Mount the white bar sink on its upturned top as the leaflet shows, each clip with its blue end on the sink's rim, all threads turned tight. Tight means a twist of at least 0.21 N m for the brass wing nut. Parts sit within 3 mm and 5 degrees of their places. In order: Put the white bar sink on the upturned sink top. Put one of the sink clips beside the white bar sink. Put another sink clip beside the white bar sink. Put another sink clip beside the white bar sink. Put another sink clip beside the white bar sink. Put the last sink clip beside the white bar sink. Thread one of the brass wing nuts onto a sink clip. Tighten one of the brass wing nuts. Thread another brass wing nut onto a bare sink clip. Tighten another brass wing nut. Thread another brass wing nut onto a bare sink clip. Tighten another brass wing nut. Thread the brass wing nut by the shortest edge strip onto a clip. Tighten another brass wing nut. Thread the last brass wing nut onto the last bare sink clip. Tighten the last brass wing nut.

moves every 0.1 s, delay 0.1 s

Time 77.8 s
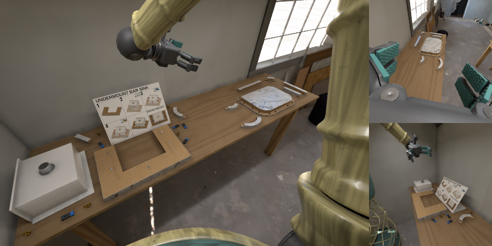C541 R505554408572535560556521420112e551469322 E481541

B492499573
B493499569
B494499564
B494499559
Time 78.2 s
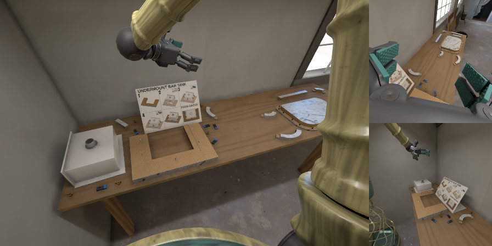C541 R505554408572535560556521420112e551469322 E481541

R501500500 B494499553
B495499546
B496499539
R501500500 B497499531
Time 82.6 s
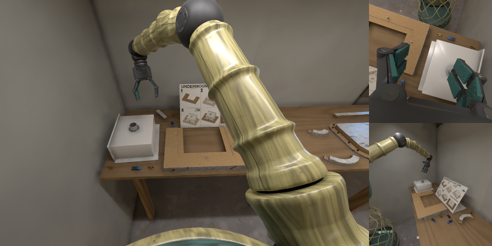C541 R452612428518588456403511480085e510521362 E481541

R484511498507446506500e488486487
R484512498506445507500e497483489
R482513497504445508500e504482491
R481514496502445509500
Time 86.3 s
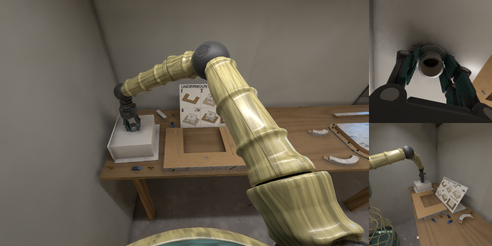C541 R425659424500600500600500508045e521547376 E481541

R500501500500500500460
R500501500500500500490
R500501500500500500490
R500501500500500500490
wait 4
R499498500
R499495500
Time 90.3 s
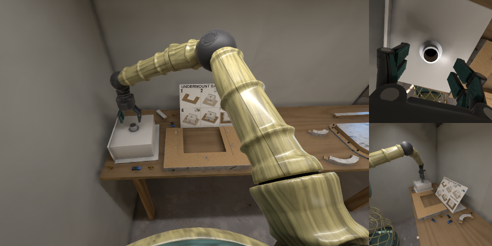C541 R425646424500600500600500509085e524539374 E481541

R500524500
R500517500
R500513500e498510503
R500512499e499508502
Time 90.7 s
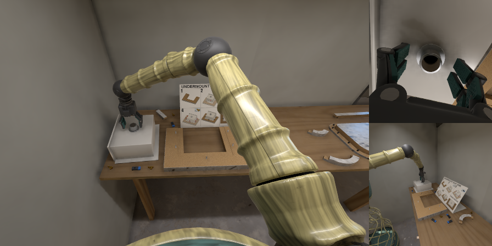C541 R425656424500600500600500509085e522544375 E481541

R500507499e499504501
Re500502501
hold
R501500500
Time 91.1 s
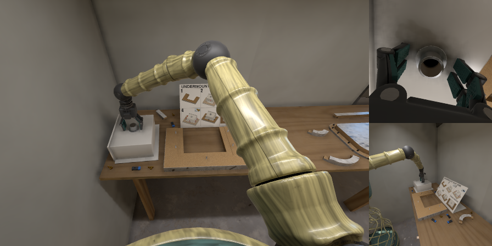C541 R425659424500600500600500509085e522547376 E481541

hold
R500500500
R499499499500500499460
R500499499500500499460
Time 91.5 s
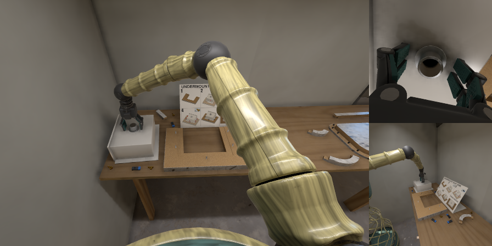C541 R426659424500600500600500509085e522547376 E481541

R500500500500500500460
R500500500500500500460
R500500500500500500460
R500500500500500500490
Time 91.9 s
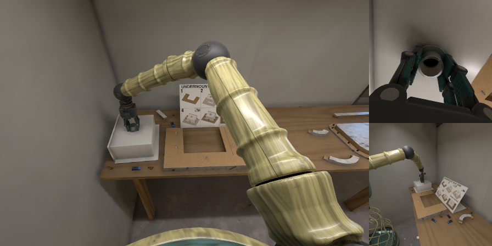C541 R425659424500600500600500509040e521547376 E481541

R500500500500500500490
R500500500500500500490
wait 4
R500499500
R500497500
R500496500
R500494500
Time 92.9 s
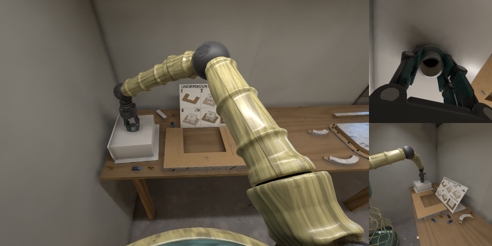C541 R426659424500600500600500509040e522547376 E481541

R500493500
R500491500
R500490499
R500490499
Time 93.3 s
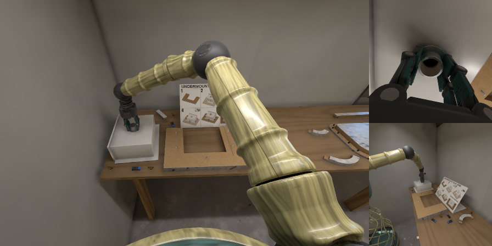C541 R426659424500600500600500509040e522546375 E481541

R500489499
R500490499
R500491499
hold
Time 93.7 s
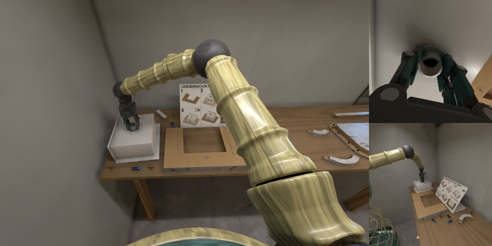C541 R426657424501600500600499509040e521545375 E481541

hold
hold
R499493499
R498492498
R498491498500500500500
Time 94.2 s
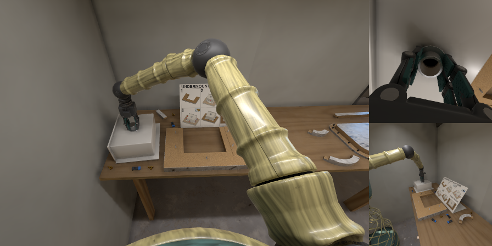C541 R426657424501600500600499509040e521545375 E481541

R497491498501500499500
R496491498501500498500
R495484498500499498500
R496483499500499499500
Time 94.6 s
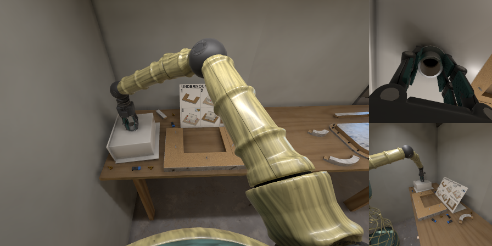C541 R424656423505600501599495509040e518545374 E481541

R496485498501500499500
R496488498501500498500
R495487498500500498500
R495488499501500499500
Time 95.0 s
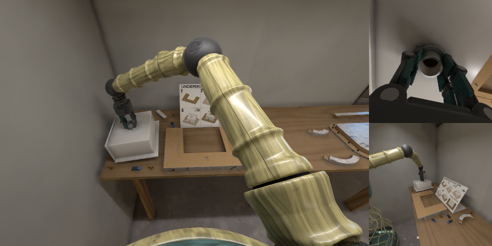C541 R422653423509600501599491510040e514543372 E481541

R497488498501500499500
R499488498
R499488499
hold
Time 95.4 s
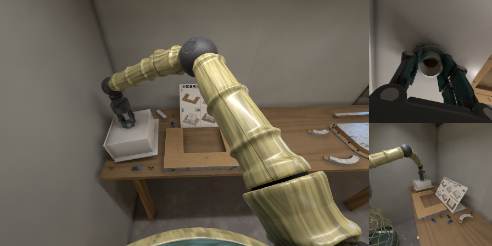C541 R421650423512599501599488510040e511542371 E481541

R500491499
hold
hold
hold
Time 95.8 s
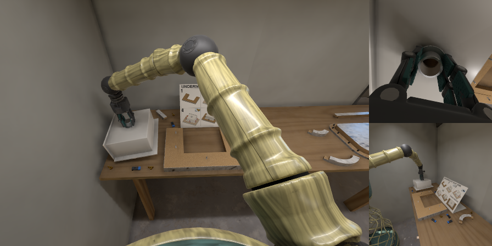C541 R421650423512599501599488510040e511542371 E481541

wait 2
R500492498
hold
R500492498
hold
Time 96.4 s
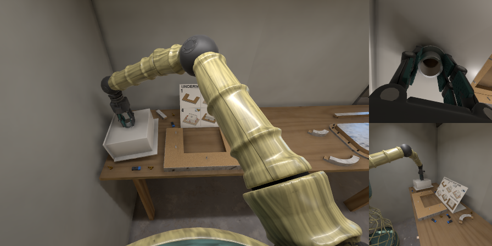C541 R421649423512599501599488510040e512542371 E481541

hold
R500488498
R500483498
R500478498
R500478498
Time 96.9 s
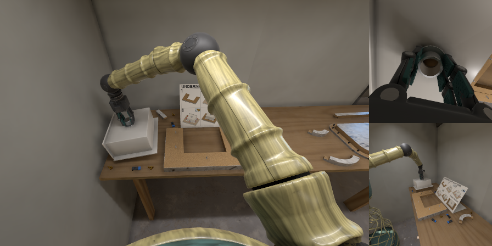C541 R421646423512599501599488510040e512540371 E481541

R502477499500501501500e506493501
R504477499500502501500e508492501
R506479499501504501500
R507482498501504501500
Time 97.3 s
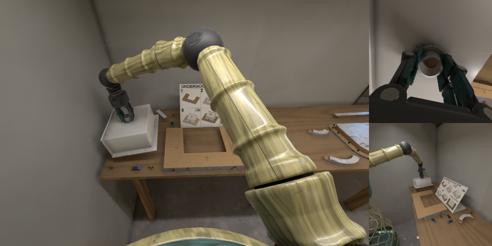C541 R422639423512599501599488507040e514537370 E481541

R508487497500504501500
R509491498499505501500
R512493499500507501500
R513493498501507500500
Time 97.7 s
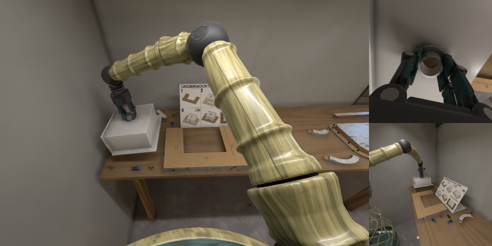C541 R426637422511599500599489499040e518534370 E481541

R515492496500508500500
R516492495500509501500
R518493496500509501500
R519493496500510501500
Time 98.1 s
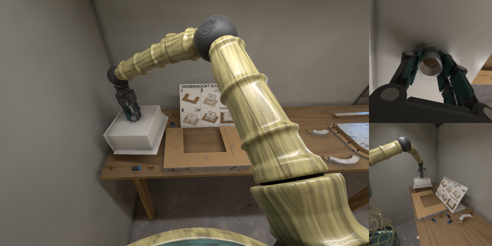C541 R433637421511599499598489485040e522530370 E481541

R520493495500511500500
R520492495500511500500
R521492494500511501500e519492501
R522493494500511501500
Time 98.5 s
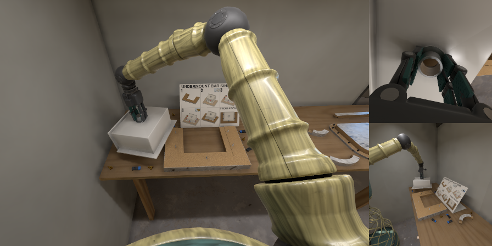C541 R442637420511599496594488468040e529526370 E481541

R523493494500511501500
R523492494500511501500
R523493494501511500500
R524493494501510500500
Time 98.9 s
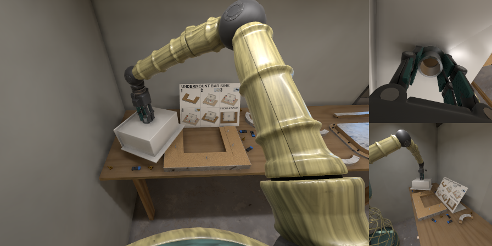C541 R452637417510599494587489451040e538522369 E481541

R524492494500511500500
R525493495500511501500
R526493495500511501500e522493498
R527492496500511500500
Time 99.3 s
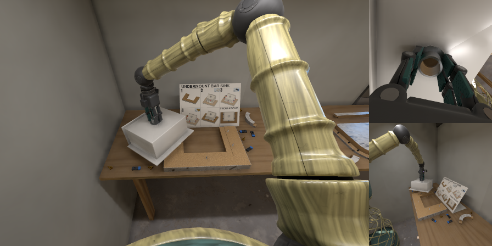C541 R463637416508599493577489437040e546518367 E481541

R528492497500511500500
R528493498501511501500
R529493499501511501500
R530493500500511500500
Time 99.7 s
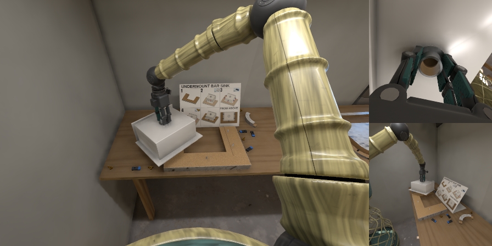C541 R475637415507599491564489424040e556515365 E481541

R531493502500511500500e522495495
R531493504501511500500e523496495
R532493505501510500500e523496495
R532492506501510500500e523496494
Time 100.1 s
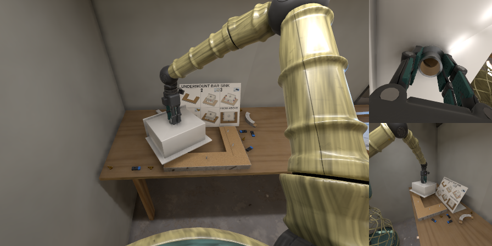C541 R489637416506599490549489414040e565512363 E481541

R533493507501511500500
R533493508501511501500
R532492508501511500500
R532492509501511500500
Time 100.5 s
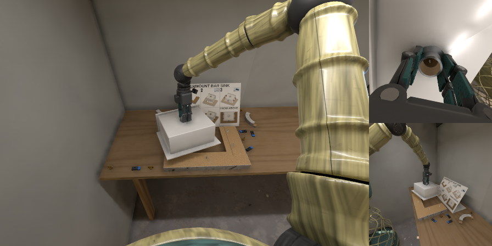C541 R504637420503599489533489406040e576511361 E481541

R530493509501510500500
R528493508501509500500
R525492507501508500500e517501496
R523492506501507500500
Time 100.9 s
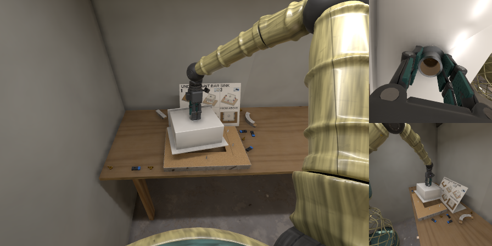C541 R517637424502599489518489402040e584511358 E481541

R520493505501506500500
R518493503500505500500
R514493502500505500500
R512492502501504500500
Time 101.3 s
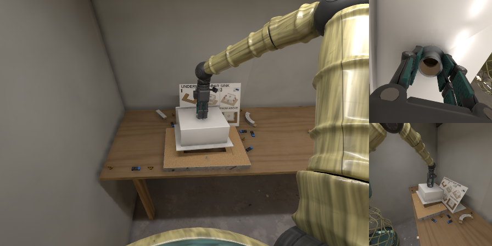C541 R526637426501599488508488401040e590512357 E481541

R510492501502503500500
R507492500501502500500
R503493499501501500500
hold
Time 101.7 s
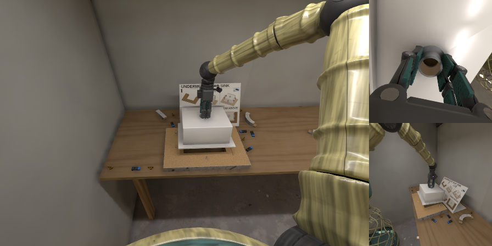C541 R530637427500599488503488401040e593512356 E481541

hold
hold
R499492498501501500500
hold
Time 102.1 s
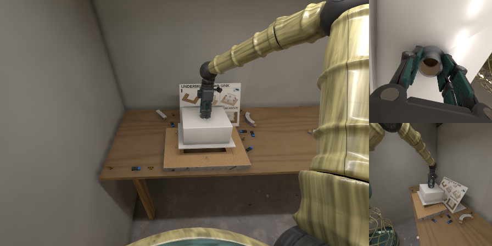C541 R530637427500599489503489401040e593512355 E481541

R499495498
R498499498
R498502498
R499503498
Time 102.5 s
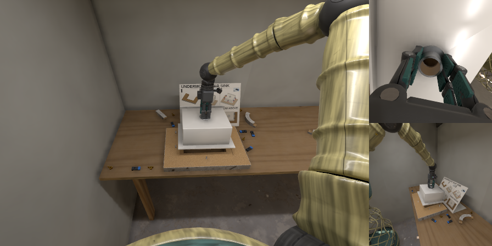C541 R530639427500599489503489401040e592512356 E481541

R499503498
R499503497
R499500498
R499496498
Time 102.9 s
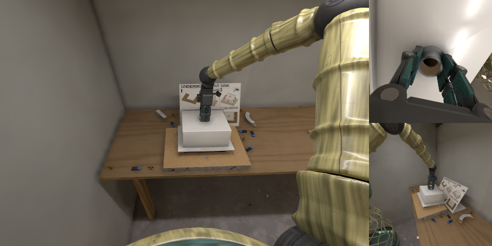C541 R530644426500599489503489401040e591514357 E481541

hold
hold
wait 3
R498492498
Re501501500
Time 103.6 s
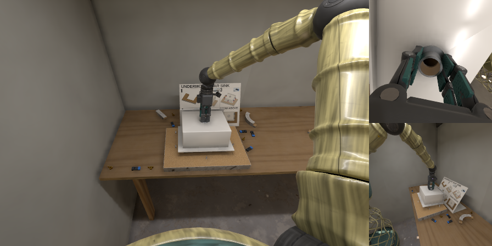C541 R530644426500599489503489401040e591514357 E481541

hold
R499493499
hold
R500494499
R500496499
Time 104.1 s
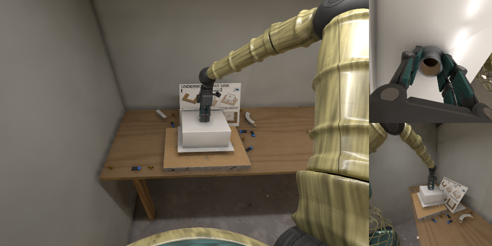C541 R530644426500599489503489401040e591514358 E481541

R500498500
R500498500
R499497498
R499496495503500500500
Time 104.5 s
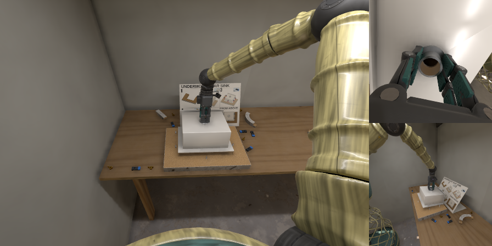C541 R530646427500599489503489401040e591515358 E481541

R499496493504500500500
R499497493504500500500e502498498
R499497493503500500500e502498498
R500498493503500500500
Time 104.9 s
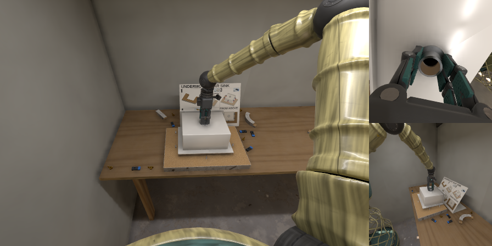C541 R530647425500600494502494400040e591514358 E481541

R500498493504500500500
R500498493503500500500
R499497495502500500500
R499497496502500500500
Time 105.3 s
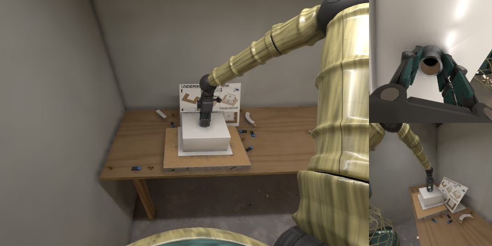C541 R530649423500600499502499400040e591512356 E481541

R499497496
R500497495
R500497495
hold
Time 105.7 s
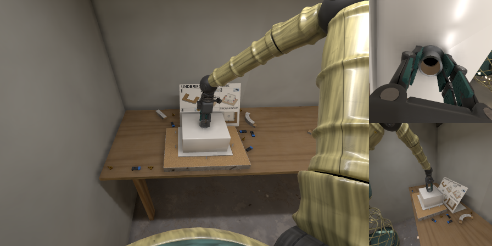C541 R530649422500600501502501400040e591510355 E481541

hold
hold
R499503498500500499535
hold
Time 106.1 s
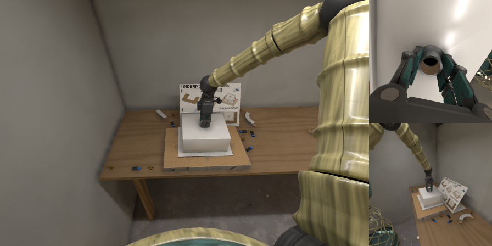C541 R530649421500600501502501400040e591510355 E481541

hold
hold
hold
hold
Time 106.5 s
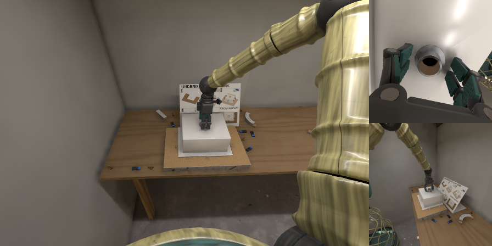C541 R530650421501600501502501400075e590510356 E481541

hold
hold
hold
R500500500
R500501501
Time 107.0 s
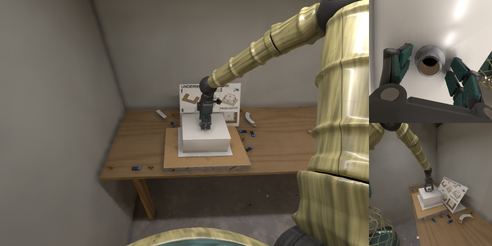C541 R530650421501600501502501400075e590510356 E481541

hold
R500500500
hold
hold
R500490500
